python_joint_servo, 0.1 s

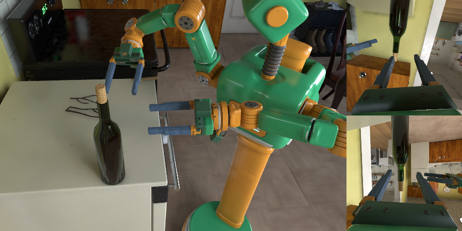R joints 160 7 107 110 78 97 58, 362 -302 266, 79 48 -39, -48 87 9, 70. L joints 122 22 -103 119 -160 38 -63, 410 -136 284, 60 -79 -12, 76 61 -23, 56. Torso joints 792. Camera 782 184 717, -62 -44 -65, -61 79 5
right.servo_j([2.796, 0.115, 1.866, 1.918, 1.362, 1.702, 1.016])
right.gripper.move(0.070)
left.servo_j([2.133, 0.386, -1.791, 2.074, -2.787, 0.656, -1.105])
left.gripper.move(0.056)
torso.move(0.792)

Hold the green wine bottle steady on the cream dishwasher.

right.servo_j([2.788, 0.180, 1.915, 1.932, 1.413, 1.696, 0.929])
left.servo_j([1.724, 0.392, -1.496, 2.052, -2.888, 0.713, -1.461])
torso.move(0.793)
